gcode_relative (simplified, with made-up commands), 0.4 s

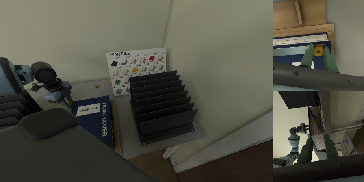R 247 -14 26, 29 96 -3, 1 -3 -100, 28. L 294 533 105, 0 0 -100, 91 42 0, 23. Base. Head 30 45. Camera 193 41 539, 61 35 -71, 50 -87 0

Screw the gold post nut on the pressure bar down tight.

T2 G91 G1 X0.3 Y0.1 Z-0.1 A0.4 B0.0 C-48.8 S0.0
